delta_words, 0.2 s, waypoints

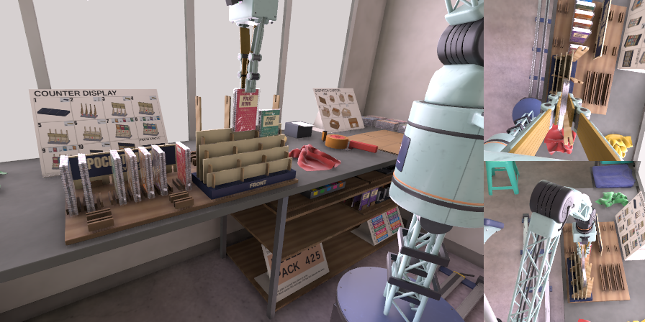R 19 36 773, -2 100 2, -54 -3 84, 15. Base. Camera 354, 1 34 94, 100 -4 0

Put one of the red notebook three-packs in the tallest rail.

R left 1 down 11 away 2 tipaway 0 close 3
